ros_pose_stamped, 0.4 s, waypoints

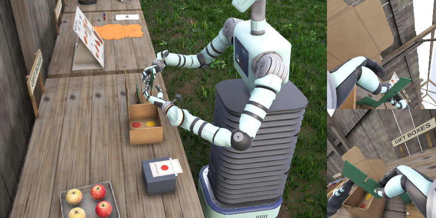R 529 -76 159, 0 97 -26, 100 0 0, 0, tips 13 32 104, 18 42 106, 3 44 105. L 531 35 189, 0 -96 29, -100 0 -1, 27, tips 12 -20 104, 18 -59 105, 4 -59 105. Base. Camera 696 1411 1008, -13 -82 -56, -99 15 1
right_pose: {position: {x: 0.5289, y: -0.0757, z: 0.1587}, orientation: {x: -0.561, y: -0.562, z: -0.429, w: 0.431}}
right_gripper: {position: 0.0000}
right_thumb: {thumb_x: 0.0127, thumb_y: 0.0316, thumb_z: 0.1039}
right_index: {index_x: 0.0176, index_y: 0.0422, index_z: 0.1055}
right_middle: {middle_x: 0.0032, middle_y: 0.0436, middle_z: 0.1046}
left_pose: {position: {x: 0.5307, y: 0.0350, z: 0.1888}, orientation: {x: 0.419, y: -0.423, z: 0.569, w: 0.567}}
left_gripper: {position: 0.0265}
left_thumb: {thumb_x: 0.0125, thumb_y: -0.0197, thumb_z: 0.1041}
left_index: {index_x: 0.0177, index_y: -0.0588, index_z: 0.1051}
left_middle: {middle_x: 0.0036, middle_y: -0.0588, middle_z: 0.1051}
base: {forward: 0.0000, left: 0.0000, turn_left: 0.000}

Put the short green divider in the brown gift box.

right_pose: {position: {x: 0.5287, y: -0.0757, z: 0.1586}, orientation: {x: -0.561, y: -0.562, z: -0.429, w: 0.430}}
right_thumb: {thumb_x: 0.0139, thumb_y: 0.0413, thumb_z: 0.1005}
right_index: {index_x: 0.0171, index_y: 0.0340, index_z: 0.1021}
right_middle: {middle_x: 0.0034, middle_y: 0.0408, middle_z: 0.1032}
left_pose: {position: {x: 0.5244, y: 0.0078, z: 0.1945}, orientation: {x: 0.409, y: -0.415, z: 0.593, w: 0.556}}
left_gripper: {position: 0.0180}
left_thumb: {thumb_x: 0.0125, thumb_y: -0.0237, thumb_z: 0.1041}
left_index: {index_x: 0.0177, index_y: -0.0548, index_z: 0.1051}
left_middle: {middle_x: 0.0036, middle_y: -0.0538, middle_z: 0.1051}
base: {forward: 0.0000, left: 0.0001, turn_left: 0.000}
